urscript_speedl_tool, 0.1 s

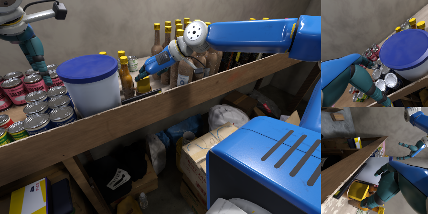R -45 282 532, -36 72 59, -86 -1 -52, 55, tips 15 -1 124, 16 94 125, 6 44 74. L -309 191 379, 0 100 0, 64 0 -77, 96, tips 15 12 123, 21 -106 124, 4 -106 125. Base. Head -40 39. Camera 471, 0 63 78, 100 0 0

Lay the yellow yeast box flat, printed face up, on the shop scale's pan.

speedl(in_tool([-0.006, 0.004, 0.006, 0.00, 0.00, 0.00]), a=5) # right
rq_move(111) # right
set_thumb([0.000, 0.000, 0.000]) # right
set_index([0.000, 0.000, 0.000]) # right
set_middle([0.000, 0.000, 0.000]) # right
speedl(in_tool([-0.003, -0.001, 0.000, 0.00, 0.00, 0.00]), a=5) # left
rq_move(0) # left
set_thumb([0.000, 0.000, 0.000]) # left
set_index([0.000, 0.000, 0.000]) # left
set_middle([0.000, 0.000, 0.000]) # left
set_base([0.000, 0.000, 0.00])
set_head([0.00, 0.00])
